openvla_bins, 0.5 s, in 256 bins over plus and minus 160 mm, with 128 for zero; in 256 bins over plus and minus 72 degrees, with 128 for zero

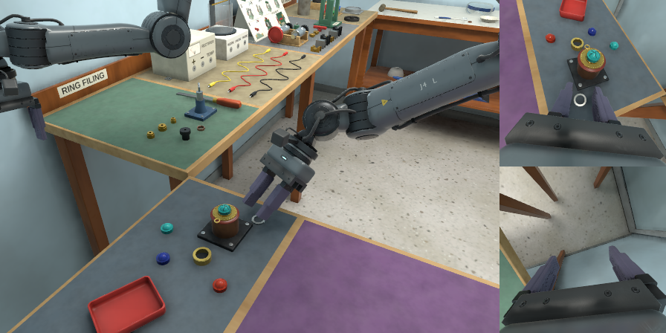R -512 -56 810, 2 91 42, -57 36 -74, 94. L 15 78 726, -60 80 7, -55 -48 69, 38. Base. Camera 515, 1 -82 -57

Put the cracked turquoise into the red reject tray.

128 128 128 128 128 128 255 88 107 88 128 129 129 102 128 128 128
